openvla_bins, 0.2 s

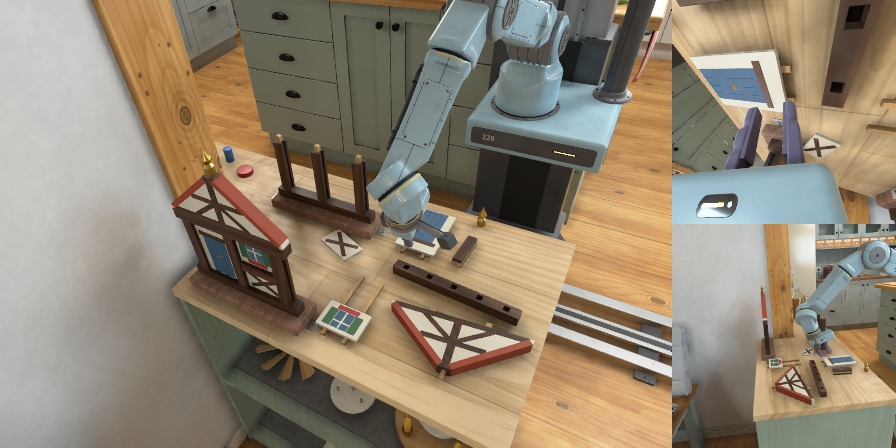R 147 31 939, 24 48 84, -41 84 -36, 26. Base. Camera 716, -9 -74 -67

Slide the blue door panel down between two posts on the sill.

129 130 127 134 135 130 92 128 128 128
